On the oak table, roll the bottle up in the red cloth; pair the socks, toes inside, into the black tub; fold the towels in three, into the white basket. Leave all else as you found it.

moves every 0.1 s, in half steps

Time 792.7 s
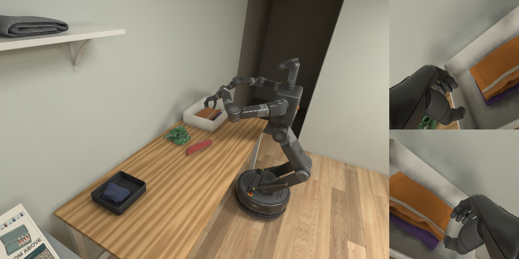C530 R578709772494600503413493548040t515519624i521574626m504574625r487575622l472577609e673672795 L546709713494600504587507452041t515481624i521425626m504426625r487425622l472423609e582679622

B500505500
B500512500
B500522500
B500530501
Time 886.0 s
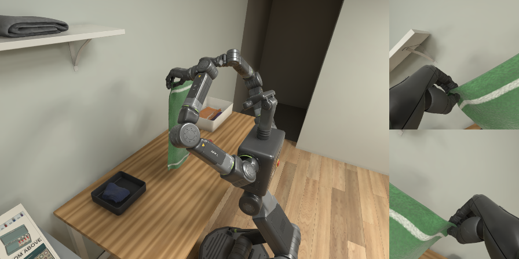C530 R511594573457587524425450543000t514539625i521550626m502548625r487547622l473549610e598609597 L479594516456586525575550457000t517453621i522444626m505446625r487451622l473449610e497614436

hold
hold
hold
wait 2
R490502506500500502500 L490502504
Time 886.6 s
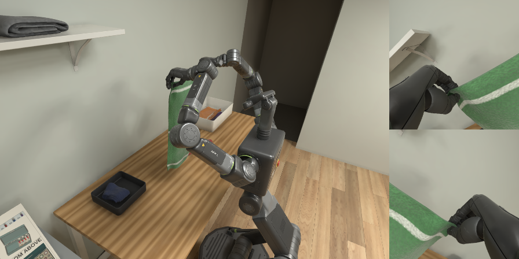C530 R511594573457587525425450543000t514539625i521550626m502548625r487547622l473549610e598609597 L479594516456586525575550457000t517453621i522444626m505446625r487451622l473449610e497614436

R478506512 L478506510502500502500
R464510519502500504500 L464510519502500504500
R456510521502500506500 L457510523502500506500
R449510525504500506500 L451510525504498506500
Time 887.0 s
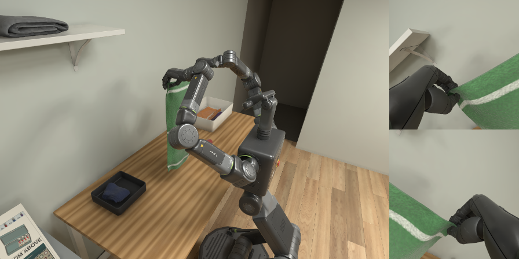C530 R505596576455585525426448542000t514539625i521550626m502548625r487547622l473549610e595611598 L473596519454585525574552458000t517453621i522444626m505446625r487451622l473449610e496617437

R447510527504500506500 L447512525504498506500
R443512529504500508500 L443512527504500506500
R439514531504500508500e476514503 L439514529504500508500
R437514533504500508500 L437514531504500508500
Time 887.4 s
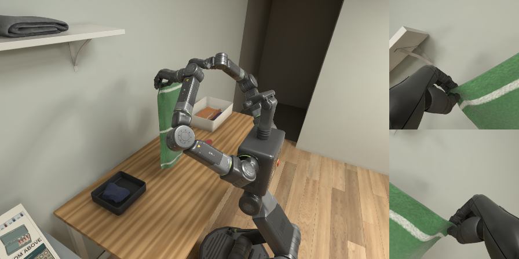C530 R496598581452583527427445541000t514539625i521550626m502548625r487547622l473549610e590614598 L463598524452583527572555459000t517453621i522444626m505446625r487451622l473449610e493621440

R435514533504500508500 L433514534504498508500e488518514
R433514534504500510500 L433514534506500508500e488518516
R431516536504500510500 L431516536506500508500e488520520
R431518536504500510500 L431518534506500508500e487524524
